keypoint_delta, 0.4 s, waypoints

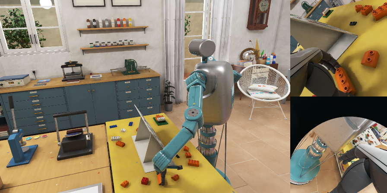R 584 465 1691, 0 100 0, -50 0 -87, 96, tips 15 -12 123, 21 106 124, 4 106 125. L 51 736 778, 0 100 0, 12 0 -99, 61, tips 15 -7 124, 21 -84 125, 4 -84 125. Base. Camera 756, -2 33 95, 100 5 0

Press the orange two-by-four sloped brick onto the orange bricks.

R500500500t500500500i500500500 L550468509496500517505501484t501484500i500510500m501504500 B500500500
